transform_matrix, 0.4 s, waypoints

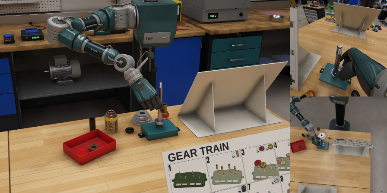R 545 -82 979, -6 50 -87, 99 12 1, 16, tips 15 25 125, 15 68 125, 6 43 73, -10 40 65, -21 39 59. Base. Camera 1736 -421 1583, -89 21 -41, 22 97 1
matrix: -0.108 0.993 -0.056 0.545 0.860 0.122 0.495 -0.082 0.498 0.006 -0.867 0.979; gripper: 0.016; thumb: 0.015 0.025 0.125; index: 0.015 0.068 0.125; middle: 0.006 0.043 0.073; ring: -0.010 0.040 0.065; little: -0.021 0.039 0.059
base: 0.000 0.000 0.000

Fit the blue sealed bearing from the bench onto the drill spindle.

matrix: -0.110 0.993 -0.054 0.543 0.860 0.122 0.496 -0.082 0.499 0.008 -0.867 0.920; gripper: 0.015; thumb: 0.015 0.025 0.124; index: 0.015 0.067 0.125; ring: -0.010 0.040 0.066
base: 0.000 0.000 -0.001
